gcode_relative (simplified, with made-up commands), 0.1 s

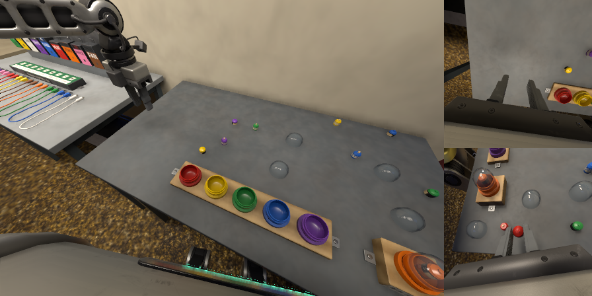R 246 -553 80, 3 64 -77, 100 -4 1, 22. L 469 330 157, 0 0 -100, -30 -95 0, 40. Base. Head 10 51. Camera 115 13 430, 62 11 -77, 18 -98 0

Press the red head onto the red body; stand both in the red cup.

T1 G91 G1 X-9.0 Y1.5 Z-2.5 A-0.1 B0.1 C2.6 S0.0
